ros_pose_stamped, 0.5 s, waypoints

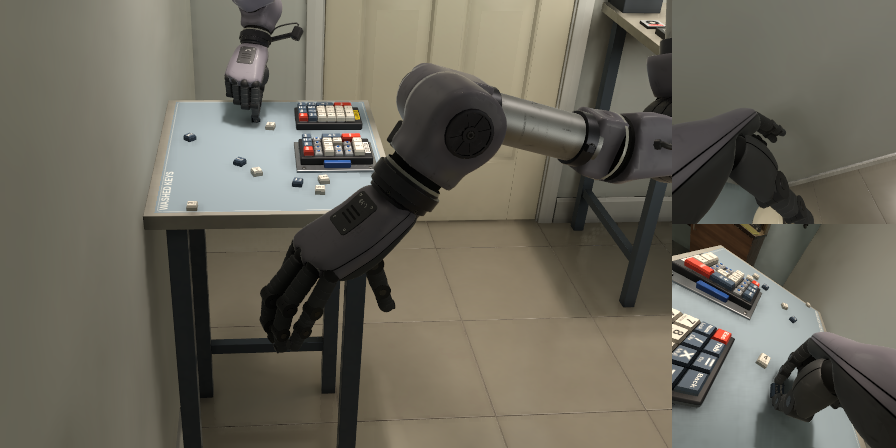R 306 -547 16, 0 0 -100, 53 85 0, 3, tips 13 33 124, 21 58 125, 5 43 71, -11 40 63, -27 37 57. L 487 386 214, 0 0 -100, -100 0 0, 96, tips 15 12 123, 26 -105 124, 5 -106 125, -16 -106 122, -40 -102 103. Base. Camera 724 992 700, -32 -80 -51, -94 35 4
right_pose: {position: {x: 0.3064, y: -0.5469, z: 0.0164}, orientation: {x: 0.276, y: 0.961, z: -0.001, w: 0.000}}
right_gripper: {position: 0.0027}
right_thumb: {thumb_x: 0.0135, thumb_y: 0.0327, thumb_z: 0.1241}
right_index: {index_x: 0.0214, index_y: 0.0578, index_z: 0.1252}
right_middle: {middle_x: 0.0050, middle_y: 0.0431, middle_z: 0.0707}
right_ring: {ring_x: -0.0114, ring_y: 0.0402, ring_z: 0.0629}
right_little: {little_x: -0.0271, little_y: 0.0374, little_z: 0.0570}
left_pose: {position: {x: 0.4869, y: 0.3860, z: 0.2144}, orientation: {x: 0.707, y: -0.707, z: 0.000, w: 0.000}}
left_gripper: {position: 0.0960}
left_thumb: {thumb_x: 0.0150, thumb_y: 0.0120, thumb_z: 0.1231}
left_index: {index_x: 0.0259, index_y: -0.1054, index_z: 0.1244}
left_middle: {middle_x: 0.0050, middle_y: -0.1062, middle_z: 0.1253}
left_ring: {ring_x: -0.0161, ring_y: -0.1063, ring_z: 0.1217}
left_little: {little_x: -0.0397, little_y: -0.1020, little_z: 0.1032}
base: {forward: 0.0000, left: 0.0000, turn_left: 0.000}

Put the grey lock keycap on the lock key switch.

right_pose: {position: {x: 0.3016, y: -0.5024, z: 0.0564}, orientation: {x: 0.277, y: 0.961, z: -0.001, w: 0.002}}
right_gripper: {position: 0.0000}
right_thumb: {thumb_x: 0.0157, thumb_y: 0.0436, thumb_z: 0.1208}
right_index: {index_x: 0.0204, index_y: 0.0459, index_z: 0.1213}
right_middle: {middle_x: 0.0050, middle_y: 0.0432, middle_z: 0.0648}
right_ring: {ring_x: -0.0114, ring_y: 0.0413, ring_z: 0.0573}
right_little: {little_x: -0.0271, little_y: 0.0384, little_z: 0.0530}
left_pose: {position: {x: 0.4870, y: 0.3861, z: 0.2145}, orientation: {x: 0.707, y: -0.707, z: 0.000, w: 0.000}}
base: {forward: -0.0001, left: -0.0001, turn_left: 0.000}
